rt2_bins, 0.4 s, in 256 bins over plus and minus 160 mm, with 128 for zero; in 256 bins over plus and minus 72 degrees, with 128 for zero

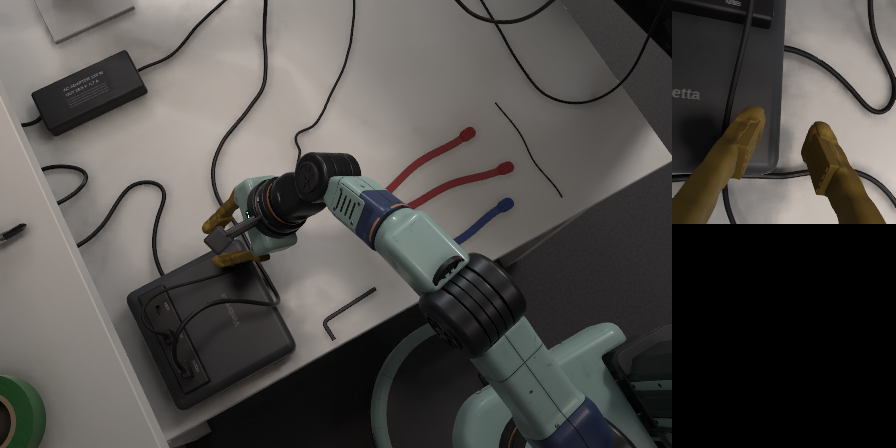R 278 -414 70, 59 -19 -78, -17 -98 11, 29. Camera 252 -177 895, -13 -22 -97, -88 48 1

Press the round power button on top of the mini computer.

0 128 128 124 128 128 128 182
